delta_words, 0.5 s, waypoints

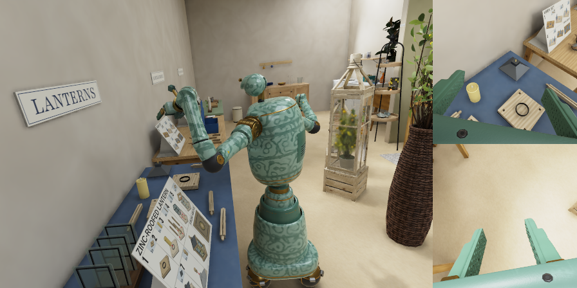R 606 489 1967, -11 76 63, 99 1 16, 52. L -251 220 1116, -56 49 67, 80 13 58, 102. Base. Camera 689, -3 33 95, 99 10 0

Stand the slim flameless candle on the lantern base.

R right 0 tipaway 0 L left 69 down 89 away 22 tipnear 1 ccw 4 tipright 2 close 9 B500500500
